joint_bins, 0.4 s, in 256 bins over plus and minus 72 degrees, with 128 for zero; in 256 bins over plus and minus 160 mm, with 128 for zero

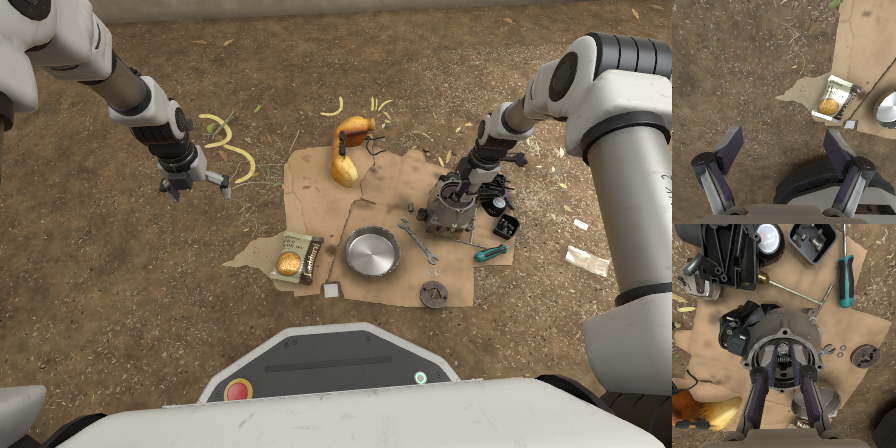R joints 97 15 68 -3 -29 75, 610 -378 149, 0 1 -100, -100 -5 0, 19. L joints 119 0 96 0 -22 0, 563 247 271, 0 0 -100, 0 -100 0, 96. Torso joints 105. Camera 120 -6 900, 49 -4 -87, -8 -100 0

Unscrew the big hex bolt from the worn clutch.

128 128 127 127 127 151 26 128 128 128 128 128 128 255 128
